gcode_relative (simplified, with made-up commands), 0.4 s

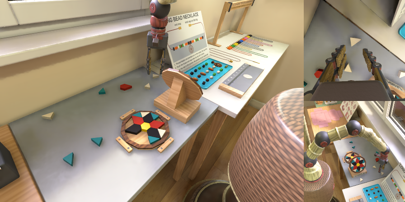R 644 214 820, 0 1 -100, -47 -88 0, 47. Camera 7 527 1202, 69 -33 -64, -39 -92 5

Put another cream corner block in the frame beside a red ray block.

G91 G1 X15.0 Y-15.9 Z-0.5 A0.2 B0.0 C2.9 S47.4
